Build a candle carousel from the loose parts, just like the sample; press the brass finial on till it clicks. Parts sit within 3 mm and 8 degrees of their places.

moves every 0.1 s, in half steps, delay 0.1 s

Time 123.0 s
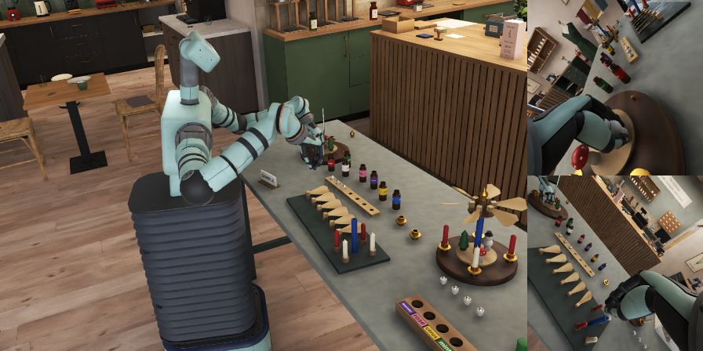C527 R525654562500600500590500543000t512536604i518544605m503541605e446645519 L543719742503600497428504570009t513473604i518452605m503450605e456692764

R456492401500532500500 Lt500496499i500502499m500502499
R453492402497534501500 Lt500501500i500499500m500499500
R453492402497534501500 L499496502t500501500i500499500
R455492406499532502500 L499488502t500502500i500498500m500498500
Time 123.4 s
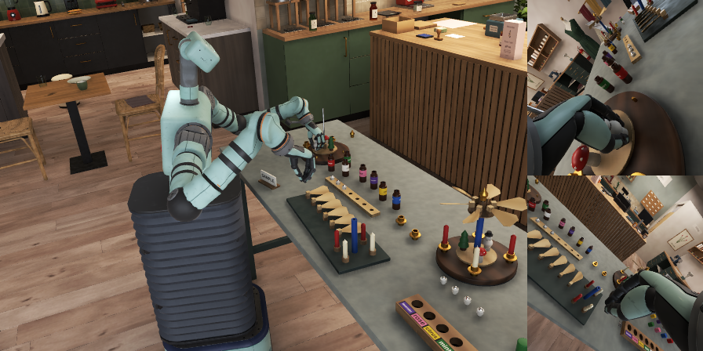C527 R515653538501600501599499517000t512536604i518544605m503541605e435654519 L543719742503600497428504569012t513475604i518451606m503449605e457692764

R464492421499528502500 L497466501t500502500i500498500m500497500
R473494441497520501500 L497442501t500506500i500493500m500493500e511480512
R484496469497510501500 L499430502t500510500i500487500m500489500
R492496490499504502500 L498430499t500502500i500496500m500498500
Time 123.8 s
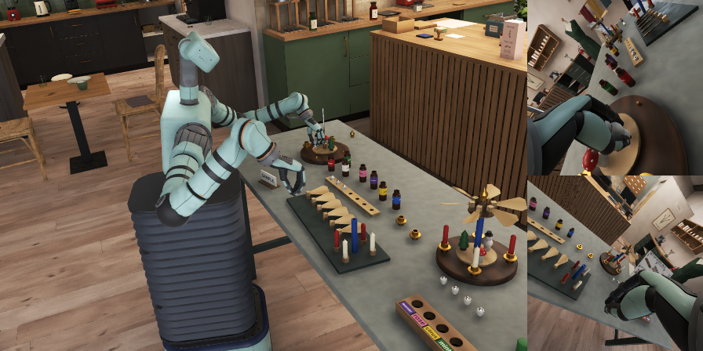C527 R509653525501600500600499503000t512536604i518544605m503541605e430656519 L543710742503600497428504569020t513479605i518447606m503445605e458688767

R497496501 L499442494500496500500t500504500i500494500m500496500
L499458487500494500500t500502500i500497500m500497500
L501466465500492500500t500502500
L504468441502488501500
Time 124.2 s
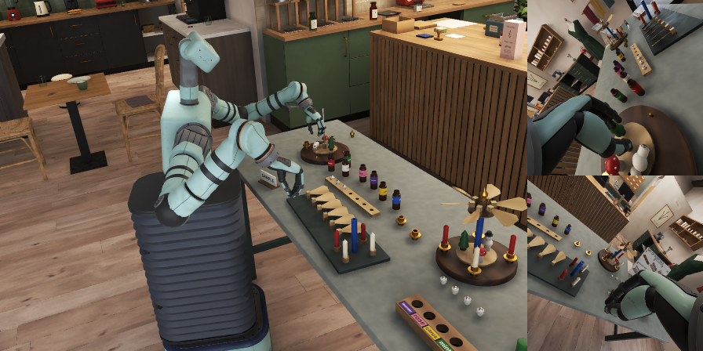C527 R509653525500600500600500502000t512536604i518544605m503541605e430655519 L544699739503600498426504567032t513483605i518439606m503439606e461683769

L503476419502484501500e530500479
L505482406499482502500e536506468
L504486399499482502500e542506463
L505490397502482501500
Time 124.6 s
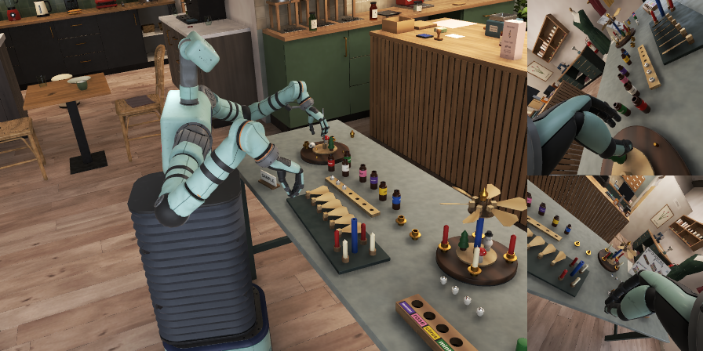C527 R509653525500600500600500502000t512536604i518544605m503541605e430655519 L545695721502600499418502557033t513484605i518438606m503437606e469683763

L506490400500480500500
L506490404499482502500
L502490421499486502500
L501490442500488500500e532500461
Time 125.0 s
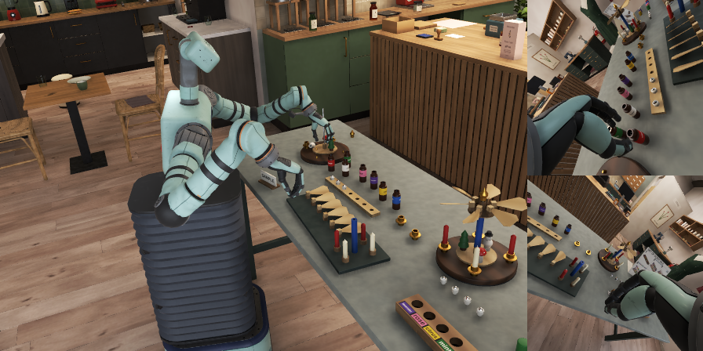C527 R509653524500600500600500502000t512536604i518544605m503541605e430655519 L547694699500600500411500545033t513484605i518438606m503437606e479682754

L499492471e516502475
L497494493
hold
hold
